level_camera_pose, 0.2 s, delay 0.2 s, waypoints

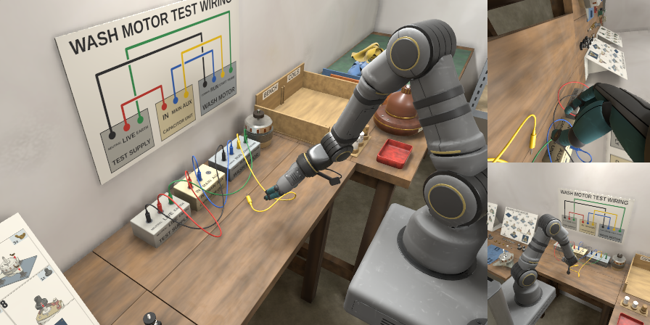R 75 648 735, -45 77 46, -70 2 -72, 19, tips 13 18 105, 13 62 105, 5 37 63. Base. Camera 742, 0 60 80, 100 0 0
R519662434455577546430502428019t500500500i500500500m500500500 B500500500

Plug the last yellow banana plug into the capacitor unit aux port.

R509670436475566571405498469004t500513498i500487498m500500498 B500499500
